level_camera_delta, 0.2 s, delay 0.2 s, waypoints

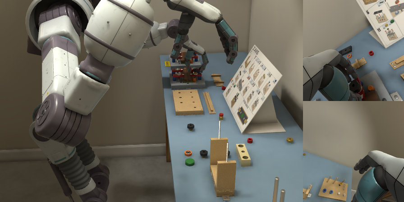R 119 344 1015, 1 100 1, 97 -1 -24, 119, tips 21 -14 152, 30 130 154, 6 130 155. L 213 806 2129, -4 100 4, -100 -4 -9, 41, tips 21 -27 153, 34 -89 155, 9 -89 154. Base. Camera 1696, -1 42 91, 100 3 0

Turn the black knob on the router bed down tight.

R501500500500500499500t500500500i500500500m500500500 L501500499502475497501t500501500i500500500m500499500 B500500500
